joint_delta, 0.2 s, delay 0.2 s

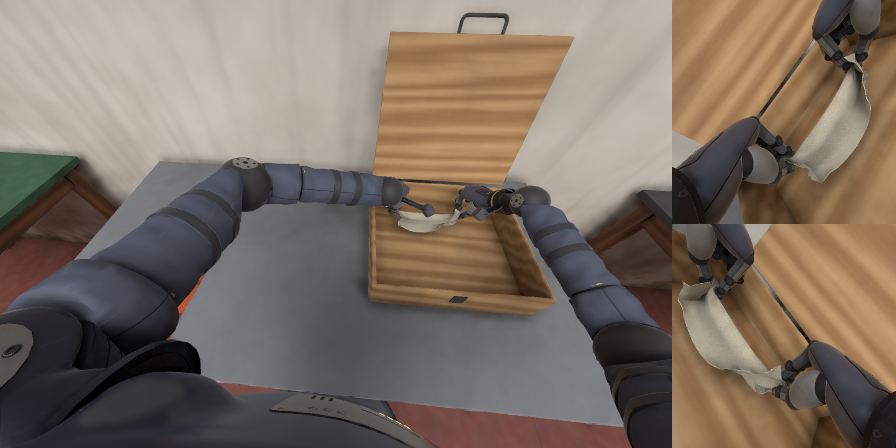R joints 48 32 -44 65 62 -48 -22, 698 -227 866, 15 3 -99, 82 56 14, 0, tips 17 37 125, 25 48 125, 7 46 125, -10 43 56, -22 42 51. L joints 75 9 -102 68 36 -50 69, 665 -30 866, 14 3 -99, -95 27 -13, 0, tips 15 -38 125, 25 -50 126, 4 -49 126, -10 -43 56, -22 -42 51. Torso joints 734. Base. Head 15 52. Camera 123 19 1438, 60 16 -79, 26 -97 0

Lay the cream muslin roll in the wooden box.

R484476497447511544455500t501520493i496490496m498492495r499500500l500500500 L463482489451461535517500t502478492i496510496m501509495r500500500l500500500 B500500500 E500500
